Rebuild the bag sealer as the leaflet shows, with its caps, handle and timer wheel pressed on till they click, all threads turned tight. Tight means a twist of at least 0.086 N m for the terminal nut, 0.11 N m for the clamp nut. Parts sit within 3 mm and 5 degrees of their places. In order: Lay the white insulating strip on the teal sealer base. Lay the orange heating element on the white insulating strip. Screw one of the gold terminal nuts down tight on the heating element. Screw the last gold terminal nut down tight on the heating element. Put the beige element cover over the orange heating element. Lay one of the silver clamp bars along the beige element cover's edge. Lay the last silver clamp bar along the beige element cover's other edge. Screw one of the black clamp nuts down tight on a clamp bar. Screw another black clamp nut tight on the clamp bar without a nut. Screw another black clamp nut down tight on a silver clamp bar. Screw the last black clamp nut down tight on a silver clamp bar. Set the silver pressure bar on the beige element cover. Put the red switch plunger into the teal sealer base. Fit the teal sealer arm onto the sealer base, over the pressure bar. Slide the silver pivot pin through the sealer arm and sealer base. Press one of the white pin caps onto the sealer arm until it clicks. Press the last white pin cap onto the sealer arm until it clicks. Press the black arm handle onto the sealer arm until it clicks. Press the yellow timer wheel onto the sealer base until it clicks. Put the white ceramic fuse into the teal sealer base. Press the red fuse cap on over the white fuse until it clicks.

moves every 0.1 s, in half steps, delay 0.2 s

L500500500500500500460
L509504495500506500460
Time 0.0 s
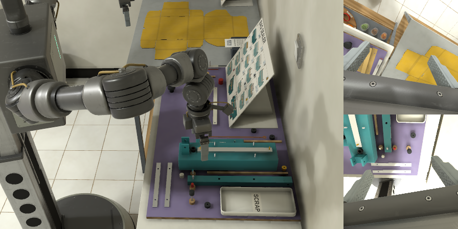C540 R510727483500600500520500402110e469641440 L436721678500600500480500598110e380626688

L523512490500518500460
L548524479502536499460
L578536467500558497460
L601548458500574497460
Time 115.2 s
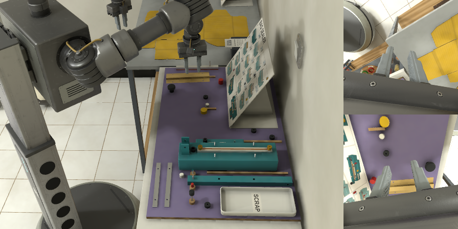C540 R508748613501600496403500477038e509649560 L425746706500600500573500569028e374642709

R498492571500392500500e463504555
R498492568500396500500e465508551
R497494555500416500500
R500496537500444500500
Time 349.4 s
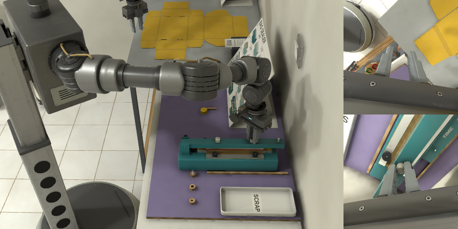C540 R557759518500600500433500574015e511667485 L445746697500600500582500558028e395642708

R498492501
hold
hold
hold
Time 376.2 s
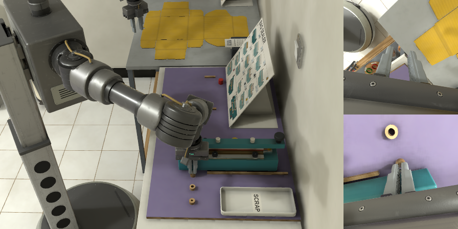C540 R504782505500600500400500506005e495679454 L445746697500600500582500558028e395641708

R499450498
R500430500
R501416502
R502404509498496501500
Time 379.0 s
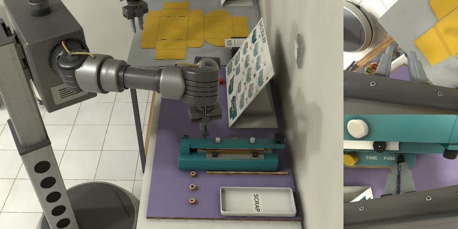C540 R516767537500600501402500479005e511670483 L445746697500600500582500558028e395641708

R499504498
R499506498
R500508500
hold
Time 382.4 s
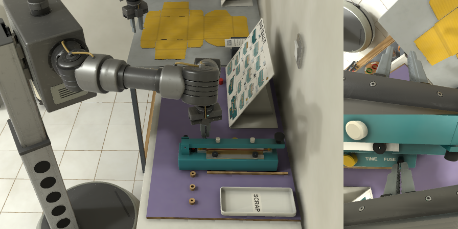C540 R516768537500600501402500479005e511670483 L445746697500600500582500558028e395641708

R497472500497500500500
R497480503
hold
hold
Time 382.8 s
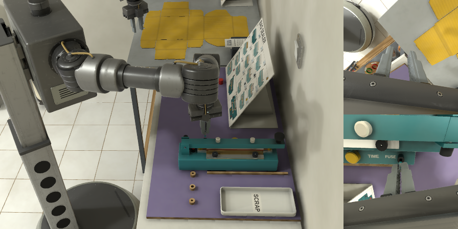C540 R516763537500600500402500479005e510667482 L445746697500600500582500558028e395641708

hold
hold
R499510498503500500500
R500522497
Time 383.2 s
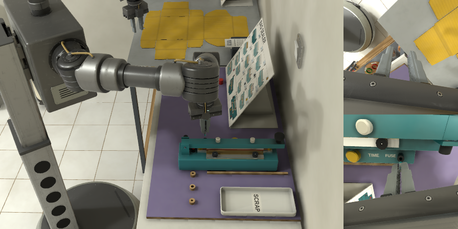C540 R516763537500600500402500479005e511667483 L445746697500600500582500558028e395641708

R500524497503500500500
R500518500
hold
R500502500
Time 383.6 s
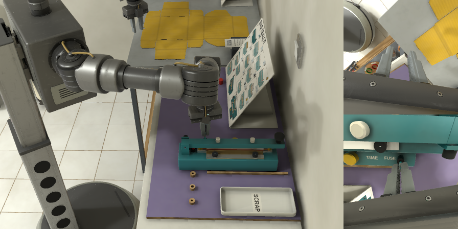C540 R516767537500600502402500479005e510669482 L445746697500600500582500558028e395641708

hold
R500500500
hold
R500502500
R500504500
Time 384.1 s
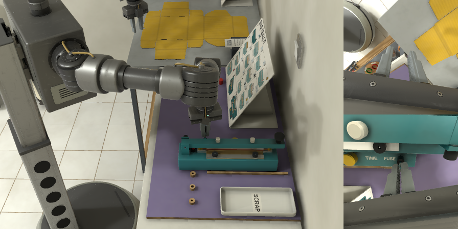C540 R516768537500600502402500479005e511670482 L445746697500600500582500558028e395641708

R500506500
R500508500
R500506500
hold
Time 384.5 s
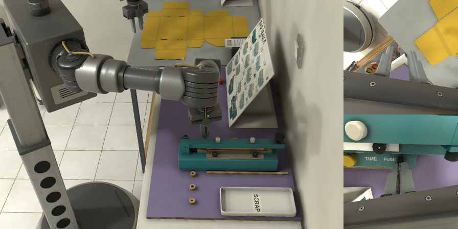C540 R516769537500600502402500479005e511670482 L445746697500600500582500558028e395641708

hold
R500508500
R500514500
R500518500
R500518500
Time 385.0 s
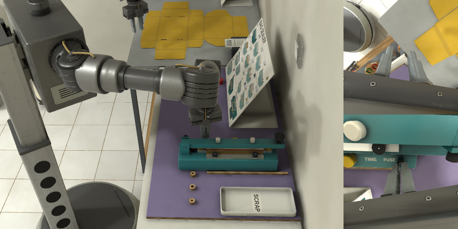C540 R516770537500600502402500479005e511671483 L445746697500600500582500558028e395641708

hold
R500504500500500500510
R500502500500500500508
hold
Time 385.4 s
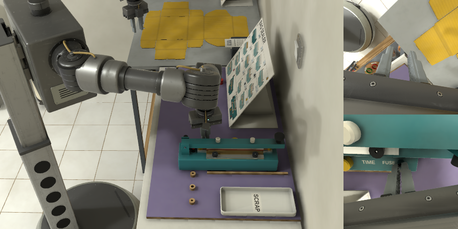C540 R516773537500600502402500479005e511673483 L445746697500600500582500558028e395641708

hold
R500498500
R500484500
R501470504
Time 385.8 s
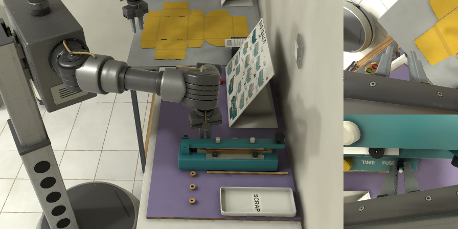C540 R516773537500600502402500479013e511673483 L445746697500600500582500558028e395641708

R505462527503506500500
R510462560507514502520
R517480593510520502500e516488568
R521500616510526502500
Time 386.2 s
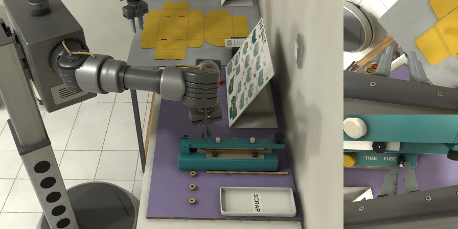C540 R517768539500600503402500481013e511671484 L445746697500600500582500558028e395641708

R525510629511528501500
R526512628513528500500
R525512627513528500500
R525512624511528498500
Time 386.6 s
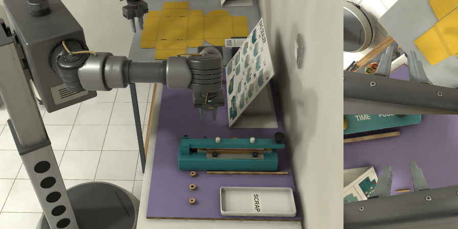C540 R521766561499600509400500498033e515671500 L445746697500600500582500558028e395641708

R525512627513528497500
R525512627513528497500
R528512627513528497500
R528512627512528495500
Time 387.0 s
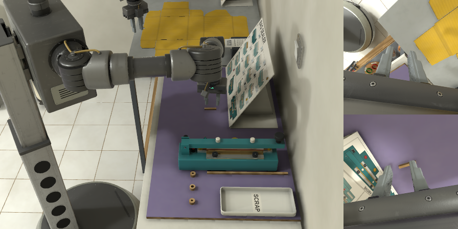C540 R526769587503598517402499518033e515676520 L445746697500600500582500558028e395641708

R526512625513530494500
R526510625512530492500
R527510617510528494500
R525508608510524494500
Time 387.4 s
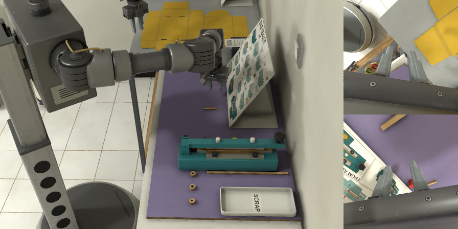C540 R532772613509597525407499537033e511682541 L445746697500600500582500558028e395641708

R520508581508518493500
R513504552505512493500
R508502522
R502500506502502499500
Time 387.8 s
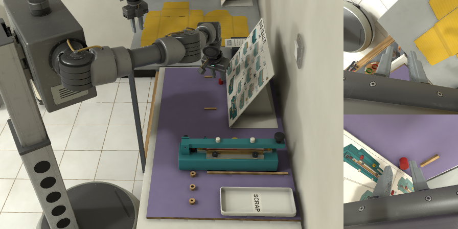C540 R536774635516594528415499552033e501687562 L445747697500600500582500558028e395641708

R503500497
hold
hold
R502516506
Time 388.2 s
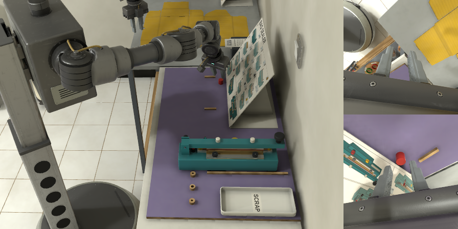C540 R537774638518594529416500555033e498688566 L445746697500600500582500558028e395641708

R506532510
R508546512
R509544513
R506538510e445540550
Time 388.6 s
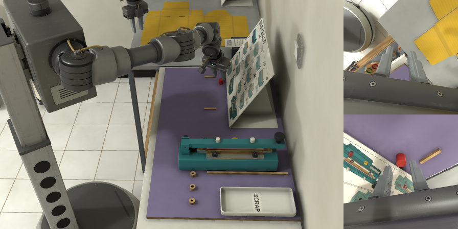C540 R538777639518594529416500555033e496691569 L445746697500600500582500558028e395641708

R505522509e452530539
hold
R501500502
hold
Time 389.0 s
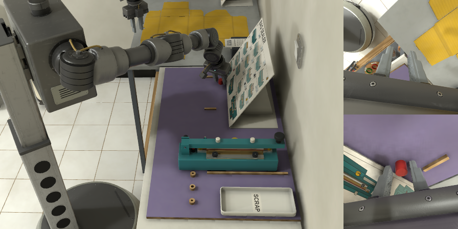C540 R539784641518594529416499555033e485698578 L445746697500600500582500558028e395641708

hold
R500500500500500500467
hold
hold
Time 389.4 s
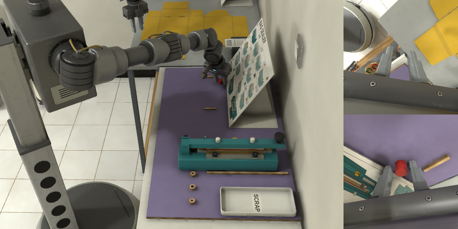C540 R540784641519594529416500555033e484699578 L445746697500600500582500558028e395641708

hold
R500500500
hold
hold
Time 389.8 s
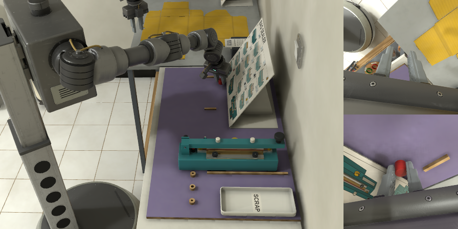C540 R540785641518594529416500555021e484699578 L445746697500600500582500558028e395641708

hold
R500484497e525480483
R499468493500504500500e551460464
R496464471500518500500e576450435
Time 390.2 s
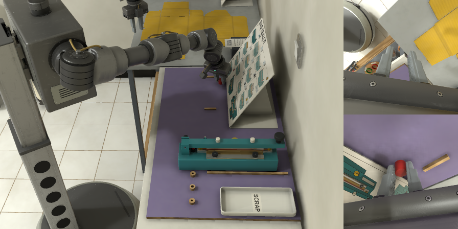C540 R539785641518594529416500555021e484699579 L445746697500600500582500558028e395641708

R490472448498534501500e573462416
R488474434500542500500e566474414
R484476414501556502500
R478478386500576503500
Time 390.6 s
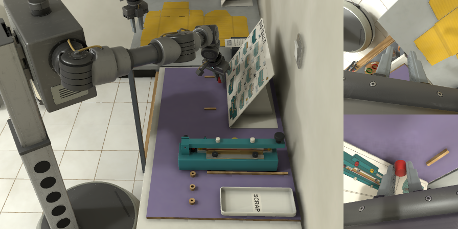C540 R538778634523594525426500568021e497691567 L445746697500600500582500558028e395641708

R474478366498588501500
R472478358498594501500e530486431
R471480359498594501500e523462451
R469482357497594503500e518442466
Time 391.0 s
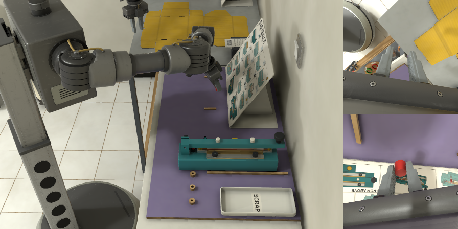C540 R534773611533594511471499596021e508689548 L445746697500600500582500558028e395641708

R465482356497596503500e515430468
R465480356497596503500e514430467
R465480356497596503500e508428464 Le500498500
R464480354497596503500e506424461
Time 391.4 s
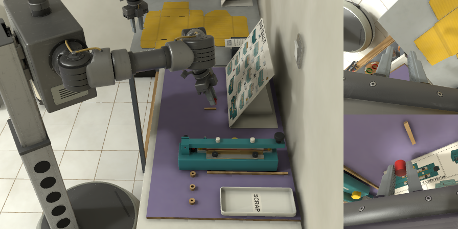C540 R527768582533594489536498593021e512678538 L445746697500600500582500558028e395641708

R462480358497594503500e505430445
R464478367498590504500e505446429
R468484390498576504500e503462434
R477490425497554503500e502478451
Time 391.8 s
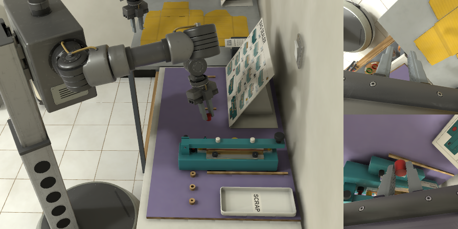C540 R520764554519594472585498552021e514664528 L445746697500600500582500558028e395641708

R487496458498530501500
R496498483
hold
hold
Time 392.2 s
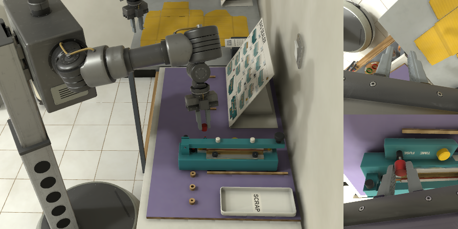C540 R516762540507594467598500521021e514659517 L445746697500600500582500558028e395641708

hold
R502510487497500500500
R503520479
R503522479
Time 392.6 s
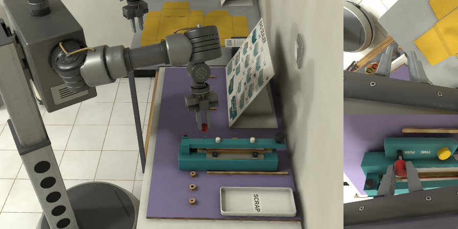C540 R516762540507594467598500521021e514659517 L445746697500600500582500558028e395641708

R502518487
R500514494
R500514500
R498516501
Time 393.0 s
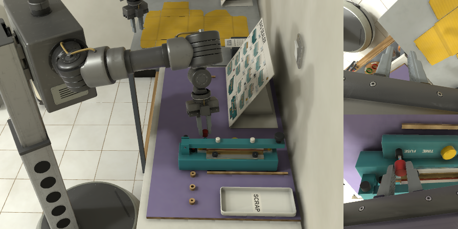C540 R516766536507594466598500521021e515661515 L445746697500600500582500558028e395641708

R500518500
R500518500
R500516500
R500510500
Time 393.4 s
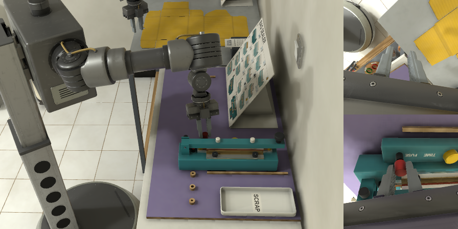C540 R516770536507594466598500521021e515664515 L445746697500600500582500558028e395641708

hold
R500500500
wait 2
R499500498500500500510
R500500500500500500509
R500500500
